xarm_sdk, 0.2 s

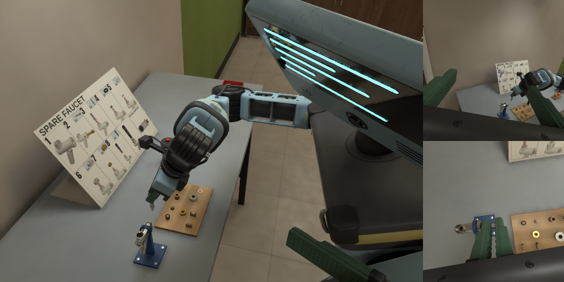R 523 -53 188, 50 -2 -87, -5 -100 0, 8. L 284 326 537, 80 -60 -7, -60 -79 -14, 110. Base. Camera 309 472 795, 10 -78 -62, -99 -14 1
right.set_servo_cartesian([523.5, -53.2, 188.2, 179.9, -30.0, -2.7])
right.set_gripper_position(60)
left.set_servo_cartesian([284.2, 326.2, 537.4, -116.2, -80.8, -100.9])
left.set_gripper_position(850)
base.move(0.0, 0.0, 0.0)

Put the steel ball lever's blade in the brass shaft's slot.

right.set_servo_cartesian([528.7, -11.2, 198.5, 180.2, -30.1, -2.6])
right.set_gripper_position(50)
left.set_servo_cartesian([284.0, 326.3, 537.5, -116.0, -80.8, -101.1])
